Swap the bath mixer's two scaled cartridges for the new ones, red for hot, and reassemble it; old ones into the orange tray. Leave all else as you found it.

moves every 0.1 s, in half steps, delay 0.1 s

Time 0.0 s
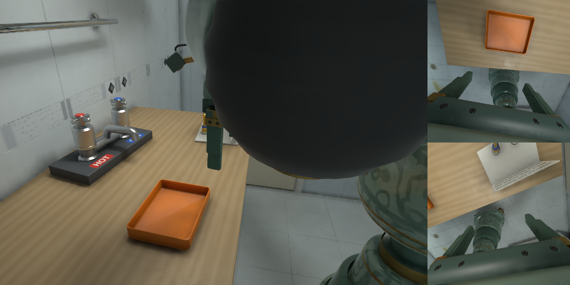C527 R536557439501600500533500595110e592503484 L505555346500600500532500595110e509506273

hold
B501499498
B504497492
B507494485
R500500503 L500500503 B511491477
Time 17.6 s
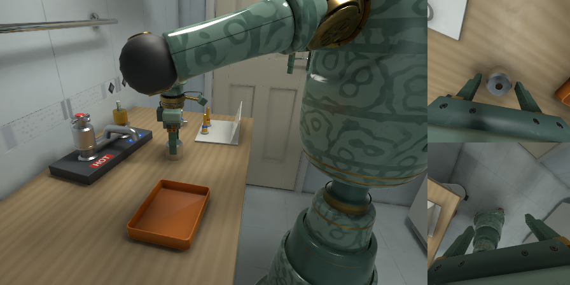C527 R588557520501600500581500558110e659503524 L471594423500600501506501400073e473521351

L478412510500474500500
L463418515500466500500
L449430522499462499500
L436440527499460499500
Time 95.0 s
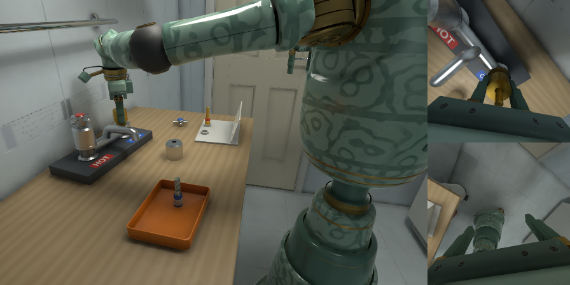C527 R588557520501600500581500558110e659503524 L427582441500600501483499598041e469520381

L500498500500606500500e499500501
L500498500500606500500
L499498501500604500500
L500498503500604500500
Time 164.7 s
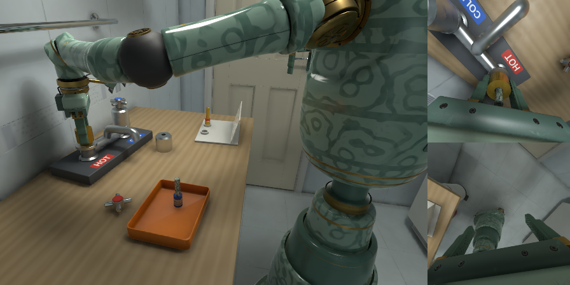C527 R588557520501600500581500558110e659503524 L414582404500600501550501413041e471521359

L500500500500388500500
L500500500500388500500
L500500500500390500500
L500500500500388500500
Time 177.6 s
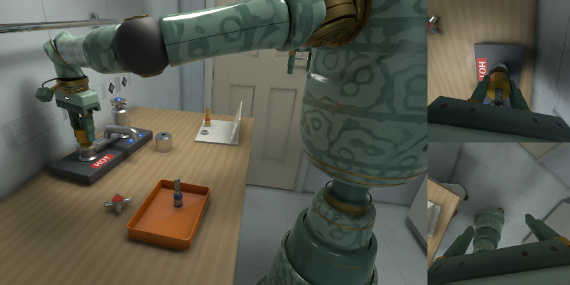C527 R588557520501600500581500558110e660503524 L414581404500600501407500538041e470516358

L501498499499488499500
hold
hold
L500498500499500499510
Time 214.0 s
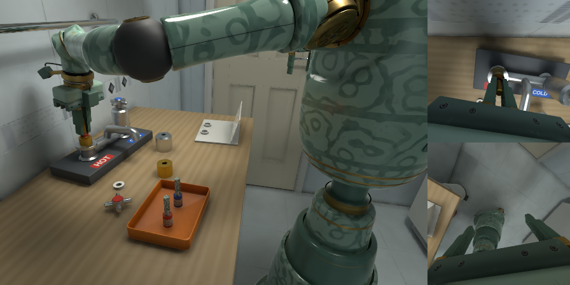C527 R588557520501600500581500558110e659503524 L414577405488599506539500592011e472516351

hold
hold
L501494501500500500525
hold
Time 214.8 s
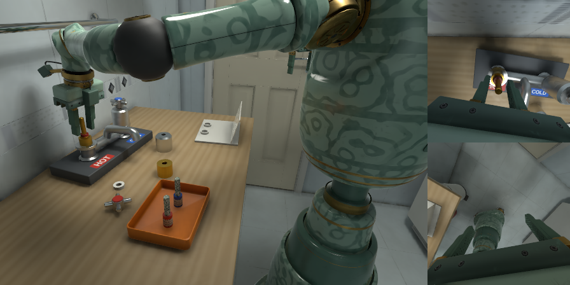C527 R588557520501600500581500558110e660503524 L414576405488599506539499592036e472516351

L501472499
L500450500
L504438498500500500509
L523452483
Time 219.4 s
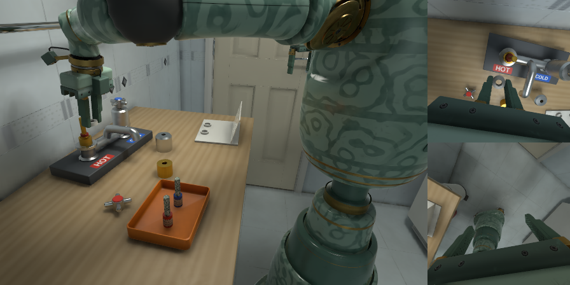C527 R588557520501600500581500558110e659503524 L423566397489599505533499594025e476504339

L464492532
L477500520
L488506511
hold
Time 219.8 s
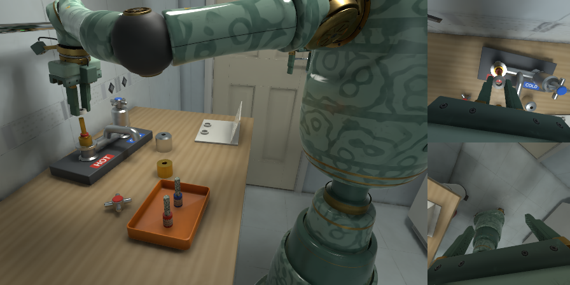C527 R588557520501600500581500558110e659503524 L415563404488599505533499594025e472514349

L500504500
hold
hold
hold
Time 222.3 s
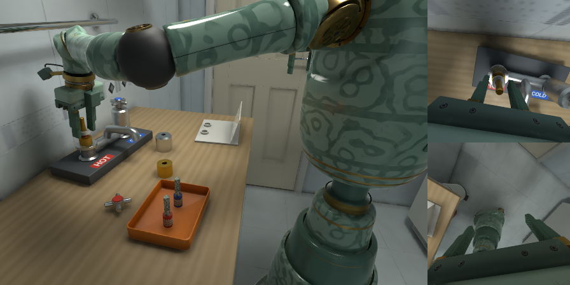C527 R588557520501600500581500558110e660503524 L414578404488599505533499594045e473519351

L501498499
L501490499
L501478499
L500458500
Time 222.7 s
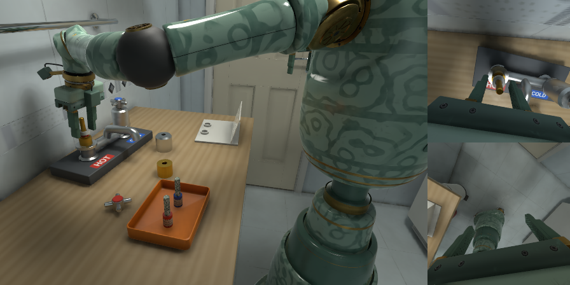C527 R588557520501600500581500558110e659503524 L414577404488599505533499594045e473519350

L501436501
L518432497500500500515
L550446491
L579476489499498499500
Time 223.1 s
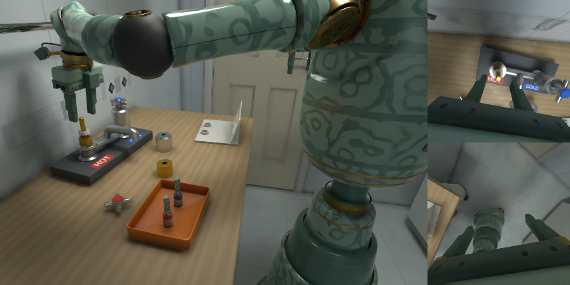C527 R588557520501600499581500558110e659503524 L419564404487599505533499594060e474512346

L593504489
L596524488500498497500
L597536487500496497500
L594542487500496497500
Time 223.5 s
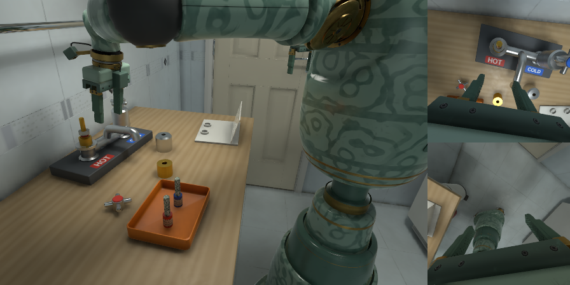C527 R588557520501600499581500558110e659503524 L436566402487599504531500595060e477502337

L593546489498498493500
L590554489496498486500
L587560489496496480500
L577562491497496482500
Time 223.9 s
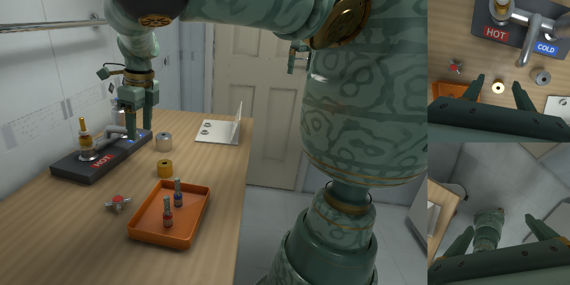C527 R588557520501600500581500558110e659503524 L455576399493600502529500596060e480495334

L563562492499496489500
L545558494
L527546497
L513532498
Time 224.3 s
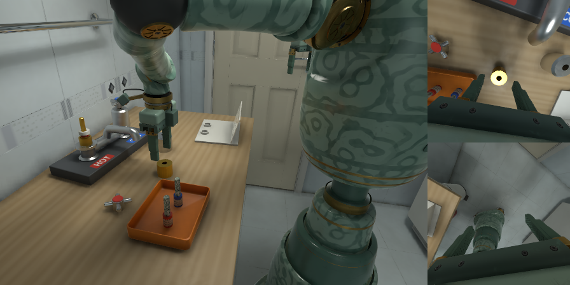C527 R588557520501600500581500558110e659503524 L466589398500600501527499596060e479499335

L506520500
L503510500
hold
hold
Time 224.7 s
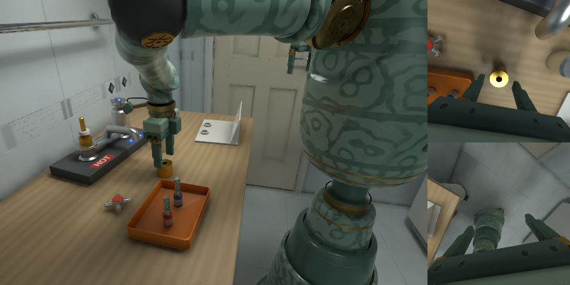C527 R588557520501600500581500558110e660503524 L468593398500600501527499596060e478502335

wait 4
L499500501
hold
hold
hold
L500508500
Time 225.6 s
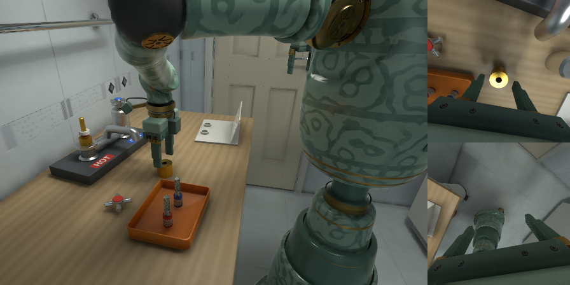C527 R588557520501600500581500558110e660503524 L467593398500600501527499596060e478502335

L500520500
L500534500
L503540500
L501534499
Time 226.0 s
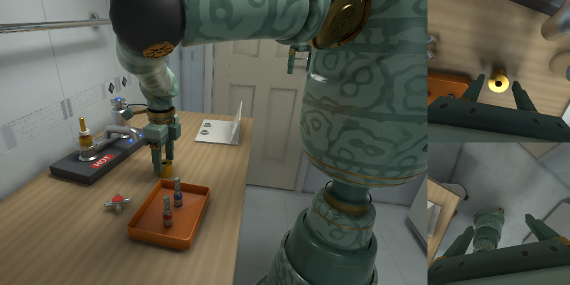C527 R588557520501600500581500558110e660503524 L467599398500600501527499596060e478506337

L501524499
L500514500
L500506500
L500502500
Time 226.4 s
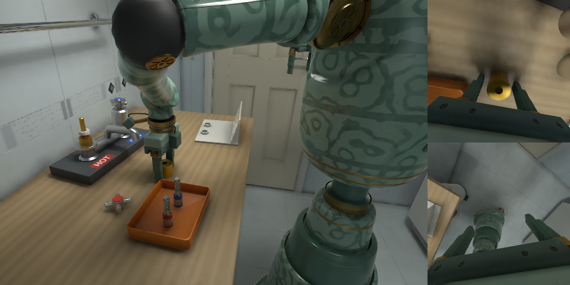C527 R588557520501600500581500558110e660503524 L467603398500600501527499596060e478509337

hold
hold
L500498500500498500460
L500498500500498500460
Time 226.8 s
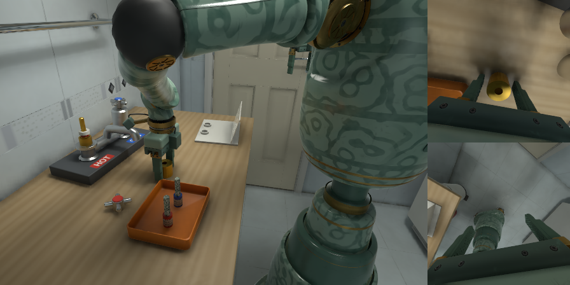C527 R588557520501600500581500558110e660503524 L467603398500600501526499596043e478509337

L500498500500500500460
L500500500500500500490
L500498500500500500490
L501490499500500500490
L500476500
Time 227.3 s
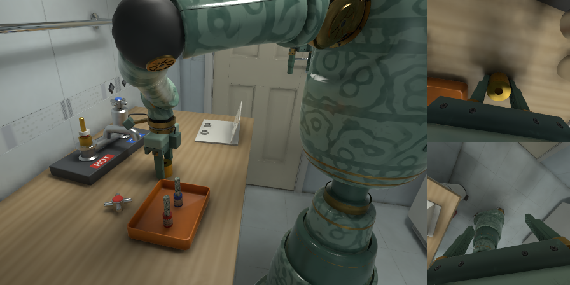C527 R588557520501600500581500558110e660503524 L467603398500600501526499597041e478509337

L497456500500494500500
L494438500500484500500
L484422500500474500500
L473414503500470500500
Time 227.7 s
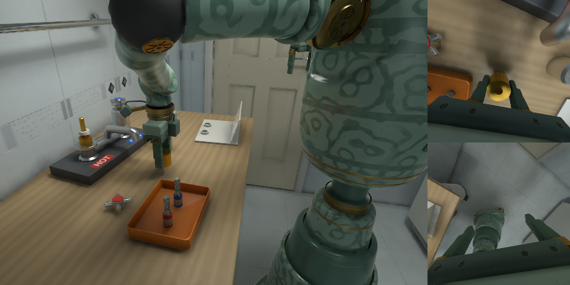C527 R588557520501600500581500558110e659503524 L465590398500600501516499599041e478501335

L470426503500472500500
L468446503499478501500
L468460503502482507500
L462460504505480515500e507488493
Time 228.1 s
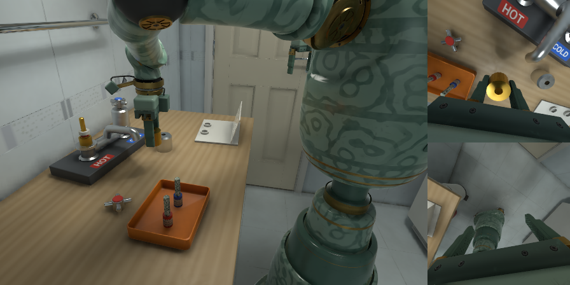C527 R588557520501600500581500558110e659503524 L460579399499600501500499600041e479496334

L447450506505474518500
L428444509504468514500
L414450510505466507500
L407458511506464502500
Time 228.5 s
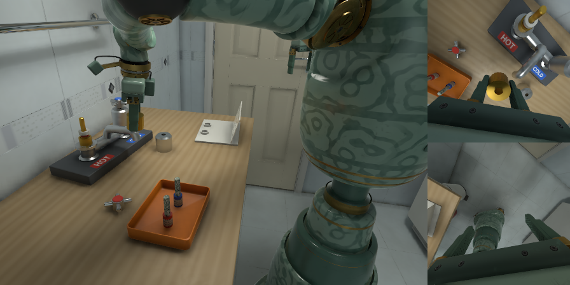C527 R588557520501600500581500558110e660503524 L447568401489599503480495598041e480495333

L406468510504464501500
L403474510504464501500
L409484510504464501500
L417494509504466501500
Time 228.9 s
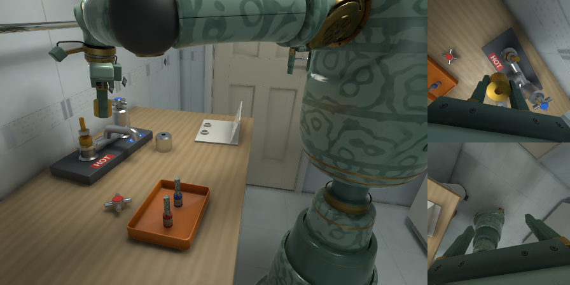C527 R588557520501600500581500558110e660503524 L425562403489599504453491588041e475509343

L437502508503472500500
L457506507501480501500
L473506503500488503500
L486506501
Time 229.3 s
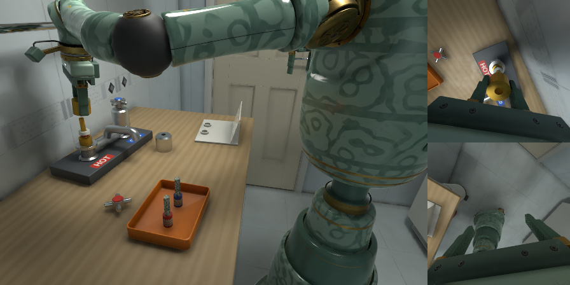C527 R588557520501600500581500558110e660503524 L415562404489599504440490579041e472514350

L494504500
L499502501
L500500500
hold
hold
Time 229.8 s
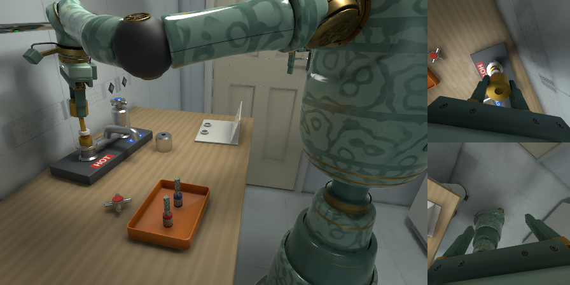C527 R588557520501600500581500558110e660503524 L413563404488599503439490579041e472516352

hold
hold
L501500499
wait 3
L501512499
L503526500
L503532500
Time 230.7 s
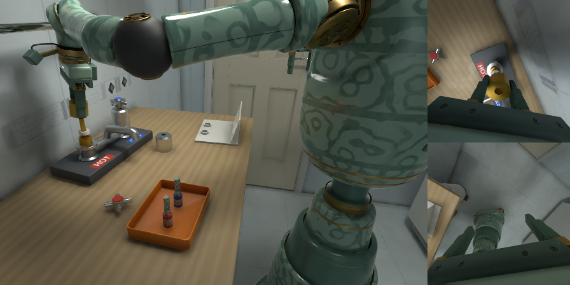C527 R588557520501600500581500558110e660503524 L414565404488599503439490579041e472516351

L500528500
L501528499500500497500
L503528500498500493500
L503528500498500490500
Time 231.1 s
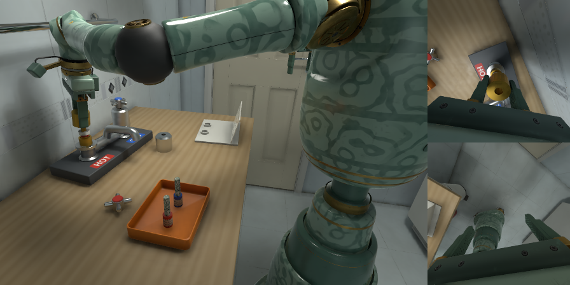C527 R588557520501600500581500558110e660503524 L414571404489599503439491579041e472518352

L503522500498500490500
L501514499
L501504499500500497500
hold
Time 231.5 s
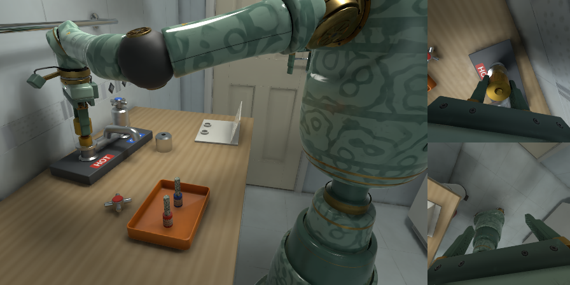C527 R588557520501600500581500558110e660503524 L414576404495600502439495579041e472521356

hold
L503512500500500494500
L503526500498500490500
L503528500
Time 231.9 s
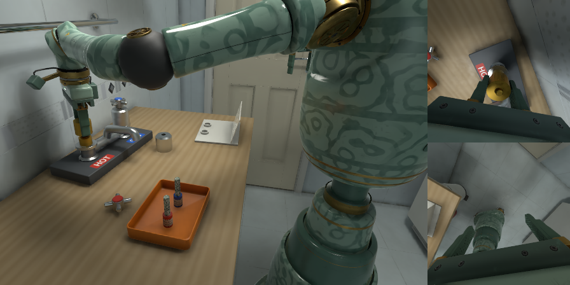C527 R588557520501600500581500558110e660503524 L414577404497600502439497579041e472521357

L500518500500504497500
L501510499500522500500
L503502500500546500500
L503502500500572500500
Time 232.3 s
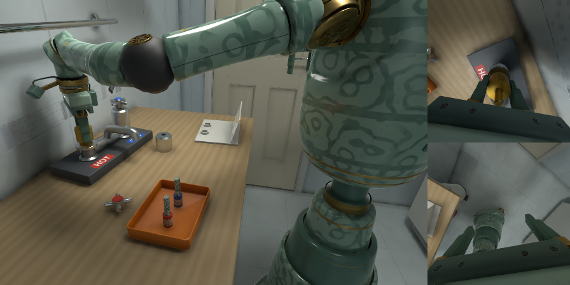C527 R588557520501600500581500558110e659503524 L414581404500600501444499583041e472524359

L503502500500594500500
L503502500500604500500
L503502500500606500500
L503502500500606500500
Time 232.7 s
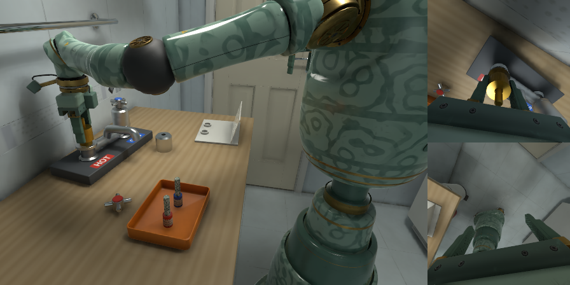C527 R588557520501600500581500558110e660503524 L414581404500600501512499599041e472525360

L503502500500606500500
L503502500500606500500
L503502500500608500500
L503502500500606500500
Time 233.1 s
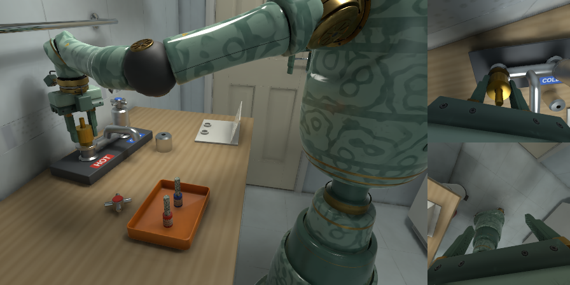C527 R588557520501600500581500558110e660503524 L414581404500600501571499571041e472526360

L503502500500606500500
L503502500500606500500
L501502499500606500500
L501502499500608500500
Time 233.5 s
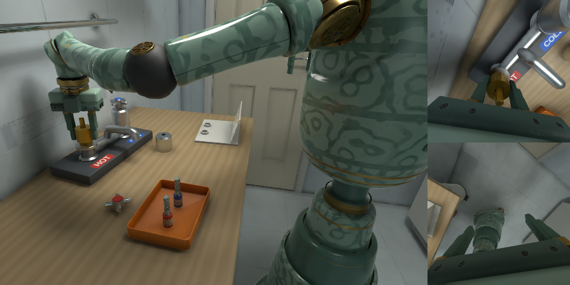C527 R588557520501600500581500558110e660503524 L414581404500600501600500502041e473527360

L501502499500606500500
L503502500500606500500
L503502500500606500500
L501502499500608500500
